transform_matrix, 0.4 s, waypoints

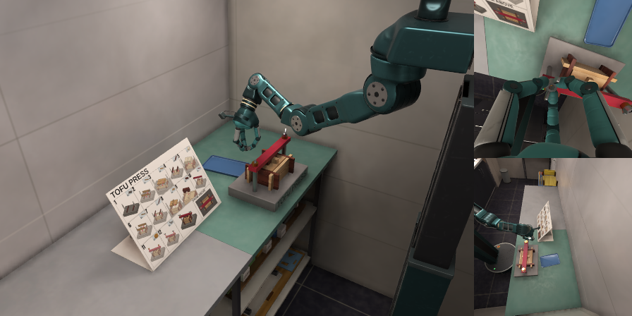R 573 -191 242, 0 0 -100, -29 -96 0, 14, tips 0 -17 152, 12 7 151, -14 8 152. Base. Camera -16 987 1001, 40 -75 -53, -89 -47 -1
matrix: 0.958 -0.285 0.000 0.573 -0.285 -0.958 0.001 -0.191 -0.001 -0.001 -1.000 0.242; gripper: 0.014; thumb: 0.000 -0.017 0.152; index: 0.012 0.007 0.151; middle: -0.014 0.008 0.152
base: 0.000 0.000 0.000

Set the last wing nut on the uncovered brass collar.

matrix: 0.958 -0.285 0.001 0.575 -0.285 -0.958 0.001 -0.192 0.001 -0.002 -1.000 0.240; gripper: 0.000; thumb: 0.000 -0.006 0.147; index: 0.005 0.000 0.146; middle: -0.002 -0.004 0.143
base: -0.045 0.000 0.000
